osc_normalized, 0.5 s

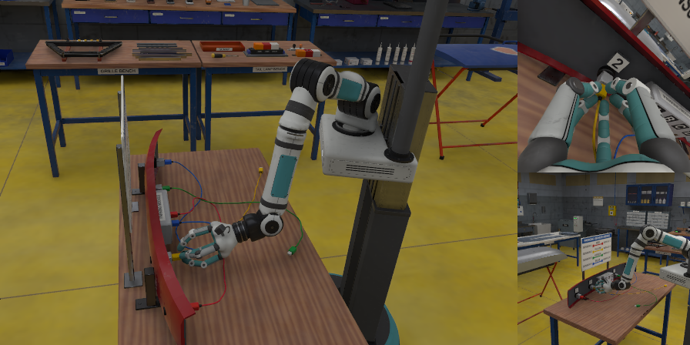R 540 481 81, 90 31 -31, 22 -93 -29, 20, tips 0 -19 147, 17 -6 146, 10 15 146, -10 15 146, -17 -6 146. Base. Camera 311 1441 910, 4 -87 -50, -99 -8 7

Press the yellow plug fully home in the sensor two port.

[0.069, 0.025, 0.023, 0.000, 0.000, 0.000, 0.72, 0.000, 0.000, 0.000, 0.000, 0.000, 0.000, 0.006, -0.003, 0.000, 0.000, 0.000, 0.000, 0.000, 0.000, 0.000, -0.004, -0.002, 0.001]
